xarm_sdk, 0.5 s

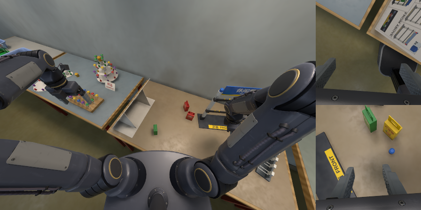R 283 -450 225, -19 -40 -90, -87 50 -4, 48. L 371 411 401, 0 0 -100, 0 -100 0, 110. Base. Head 0 54. Camera 45 0 831, 58 0 -81, 0 -100 0
right.set_servo_cartesian([282.7, -449.8, 225.4, -177.5, -26.2, -120.8])
right.set_gripper_position(367)
left.set_servo_cartesian([370.8, 411.4, 401.4, 179.9, 0.1, 0.0])
left.set_gripper_position(850)
base.move(0.0, 0.0, 0.0)
head.move(0.1, 54.4)

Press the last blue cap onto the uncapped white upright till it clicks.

right.set_servo_cartesian([244.3, -449.4, 178.4, -181.1, -26.3, -122.7])
left.set_servo_cartesian([370.8, 411.5, 401.2, 179.9, 0.1, 0.0])
base.move(-0.1, -0.1, 0.0)
head.move(0.2, 54.4)
